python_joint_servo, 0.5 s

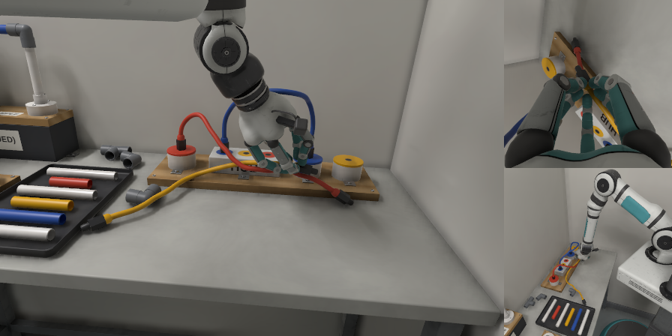R joints -12 53 117 57 -30 -144, 592 8 93, 50 -32 -81, -2 92 -38, 19, tips 0 -16 147, 15 -5 146, 11 14 148, -12 14 148, -15 -5 146. Torso joints 891. Base. Camera 42 -190 321, 82 42 -39, 47 -88 4
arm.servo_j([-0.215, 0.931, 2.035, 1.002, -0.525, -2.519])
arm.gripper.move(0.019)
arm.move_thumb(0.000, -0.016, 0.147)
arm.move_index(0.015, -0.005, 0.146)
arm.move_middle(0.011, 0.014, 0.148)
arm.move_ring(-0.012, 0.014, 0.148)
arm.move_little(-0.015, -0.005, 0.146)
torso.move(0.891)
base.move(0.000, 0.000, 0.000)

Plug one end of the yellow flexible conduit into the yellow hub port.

arm.servo_j([-0.201, 0.888, 2.054, 1.019, -0.442, -2.508])
arm.gripper.move(0.004)
arm.move_index(0.015, -0.005, 0.147)
arm.move_middle(0.001, 0.012, 0.144)
arm.move_ring(-0.001, 0.011, 0.142)
arm.move_little(-0.015, -0.005, 0.147)
